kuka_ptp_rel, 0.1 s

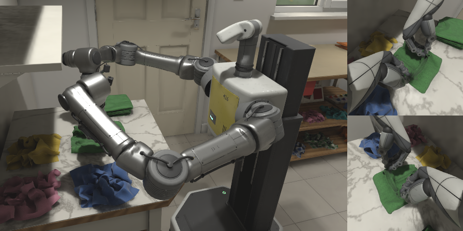R joints 80 56 -60 89 -76 83 -155, 564 -111 872, -50 4 -86, 75 52 -41, 0, tips 18 49 132, 25 58 134, 6 61 135, -11 56 132. L joints 77 36 -44 82 -92 95 -146, 570 2 873, -50 -5 -86, -75 52 41, 0, tips 18 -47 133, 25 -61 136, 6 -55 133, -11 -55 132. Torso joints 478. Base. Camera 650 916 1457, -30 -82 -49, -95 31 5

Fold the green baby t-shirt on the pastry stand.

R: PTP_REL {A1 0.22, A2 -0.66, A3 -0.35, A4 -1.61, A5 0.28, A6 0.70, A7 -0.27}
L: PTP_REL {A1 0.30, A2 -0.49, A3 -0.25, A4 -1.72, A5 0.25, A6 0.33, A7 -0.69}
